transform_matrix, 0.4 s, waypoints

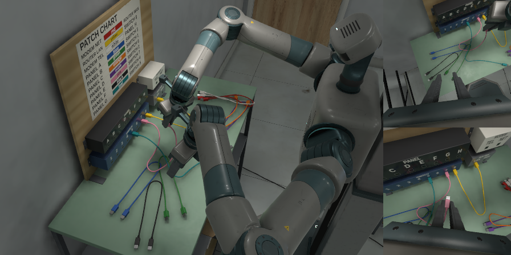R 629 37 145, 35 -20 -92, -50 -87 0, 14. L 474 336 262, 36 -10 -93, -27 -96 0, 36. Base. Camera 211 977 1054, 24 -70 -67, -94 -34 2
right matrix: 0.797 -0.495 0.346 0.629 -0.453 -0.869 -0.201 0.037 0.400 0.004 -0.917 0.145; gripper: 0.014
left matrix: 0.894 -0.269 0.359 0.474 -0.250 -0.963 -0.100 0.336 0.373 0.000 -0.928 0.262; gripper: 0.036
base: 0.000 0.000 0.000

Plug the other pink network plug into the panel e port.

right matrix: 0.921 -0.015 0.390 0.697 -0.012 -1.000 -0.008 0.062 0.390 0.002 -0.921 0.166; gripper: 0.000
left matrix: 0.894 -0.269 0.359 0.474 -0.250 -0.963 -0.100 0.335 0.373 0.000 -0.928 0.262
